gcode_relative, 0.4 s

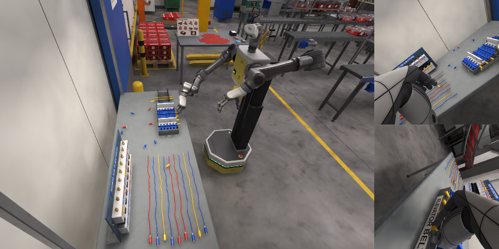R 658 128 58, 50 -1 -87, 1 100 0, 0, tips 17 39 133, 18 62 135, 7 48 74, -11 38 68. L 405 540 403, 0 0 -100, -100 0 0, 104, tips 9 10 133, 25 -112 135, 6 -113 135, -11 -113 131. Base. Camera 834 1369 1066, -16 -72 -68, -99 16 5

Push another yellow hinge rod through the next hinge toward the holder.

T1 G91 G1 X4.2 Y0.1 Z0.7
T2 G91 G1 X-0.5 Y0.0 Z0.2
